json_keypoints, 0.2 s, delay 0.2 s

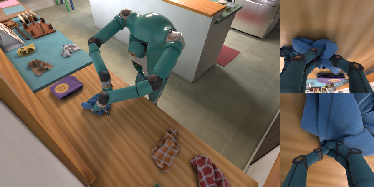R 446 32 797, 0 1 -100, 22 -97 -1, 0, tips 0 -5 142, 12 7 144, -12 5 144. L 571 77 832, 4 -47 -88, 100 3 3, 1, tips 0 8 142, 12 -11 145, -12 -10 145. Base. Camera 827 775 1761, -46 -49 -74, -73 68 0
{"right": {"points": [446.2, 30.0, 916.9, 443.5, 41.3, 797.1, 448.0, 21.8, 796.8], "thumb": [0.0, -5.2, 142.0], "index": [11.5, 6.8, 143.7], "middle": [-11.5, 5.5, 144.0]}, "left": {"points": [566.5, 133.7, 937.7, 581.7, 77.7, 832.1, 560.8, 77.1, 831.5], "thumb": [0.0, 7.9, 142.3], "index": [11.5, -10.6, 144.5], "middle": [-11.5, -9.7, 144.7]}, "base": [0.0, 0.0, 0.000]}

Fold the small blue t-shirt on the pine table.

{"right": {"points": [447.2, 28.1, 924.7, 444.6, 39.4, 804.9, 449.0, 19.9, 804.6], "thumb": [0.0, 15.5, 129.0], "index": [11.5, -9.2, 135.7], "middle": [-11.5, -11.4, 135.0]}, "left": {"points": [566.6, 133.7, 937.8, 581.4, 77.7, 832.3, 561.4, 77.1, 831.6], "thumb": [0.0, -13.4, 129.8], "index": [11.5, 7.4, 136.5], "middle": [-11.5, 8.1, 135.7]}}
